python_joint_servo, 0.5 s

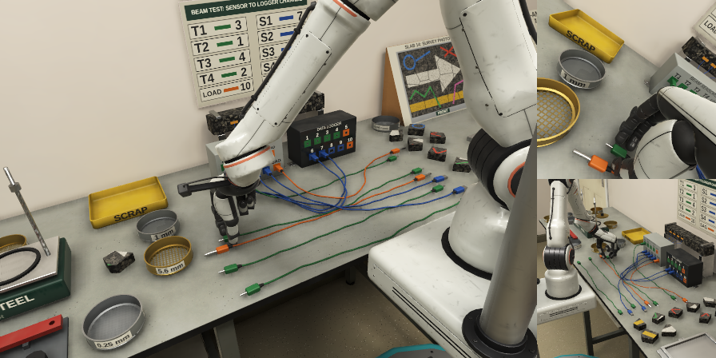R joints -56 19 123 -75 41 105, 439 375 22, 0 3 -100, 99 -11 0, 19, tips 21 46 177, 34 86 178, 9 87 178, -14 57 93, -30 55 85. Torso joints 468. Base. Camera -234 552 539, 80 -34 -49, -44 -90 -9
arm.servo_j([-0.977, 0.324, 2.153, -1.304, 0.718, 1.838])
arm.gripper.move(0.019)
arm.move_thumb(0.021, 0.046, 0.177)
arm.move_index(0.034, 0.086, 0.178)
arm.move_middle(0.009, 0.087, 0.178)
arm.move_ring(-0.014, 0.057, 0.093)
arm.move_little(-0.030, 0.055, 0.085)
torso.move(0.468)
base.move(0.000, 0.000, 0.000)

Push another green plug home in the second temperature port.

arm.servo_j([-0.979, 0.332, 2.150, -1.310, 0.715, 1.850])
arm.gripper.move(0.010)
arm.move_thumb(0.021, 0.051, 0.177)
arm.move_index(0.034, 0.082, 0.178)
arm.move_middle(0.009, 0.081, 0.178)
